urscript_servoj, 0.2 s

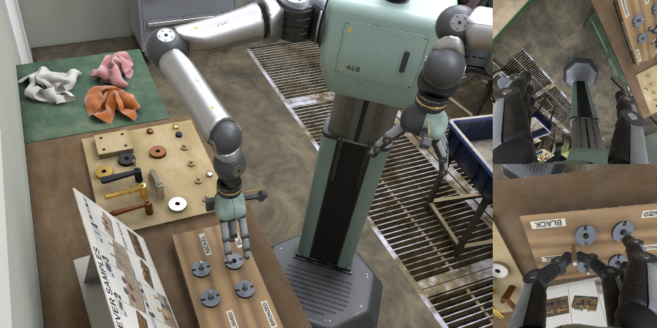R joints 84 51 -102 108 -70 -10 108, 491 -253 125, 6 5 -100, 80 60 8, 2, tips 0 -12 145, 23 79 145, 0 8 147, -23 83 143. L joints 129 33 -96 125 -84 35 -88, 395 116 428, 0 0 -100, 0 -100 0, 126, tips 0 76 145, 23 -74 147, 0 -74 147, -23 -74 147. Torso joints 878. Base. Camera 1307 -10 1160, -71 -18 -68, -31 95 6
servoj([1.4734, 0.8958, -1.7885, 1.8800, -1.2294, -0.1719, 1.8863]) # right
rq_move(250) # right
set_thumb([0.000, -0.012, 0.145]) # right
set_index([0.023, 0.079, 0.145]) # right
set_middle([0.000, 0.008, 0.147]) # right
set_ring([-0.023, 0.083, 0.143]) # right
servoj([2.2490, 0.5762, -1.6774, 2.1837, -1.4588, 0.6149, -1.5297]) # left
rq_move(0) # left
set_thumb([0.000, 0.076, 0.145]) # left
set_index([0.023, -0.074, 0.147]) # left
set_middle([0.000, -0.074, 0.147]) # left
set_ring([-0.023, -0.074, 0.147]) # left
set_torso([0.878])
set_base([0.000, 0.000, 0.0000])

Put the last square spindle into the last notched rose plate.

servoj([1.4540, 0.8099, -1.7791, 1.8069, -1.2202, -0.1754, 1.8983]) # right
rq_move(255) # right
set_thumb([0.000, 0.000, 0.139]) # right
set_index([0.023, 0.078, 0.145]) # right
set_middle([0.000, -0.011, 0.137]) # right
set_ring([-0.023, 0.088, 0.140]) # right
servoj([2.2497, 0.5762, -1.6753, 2.1862, -1.4582, 0.6164, -1.5263]) # left
set_base([0.000, 0.000, 0.0003])
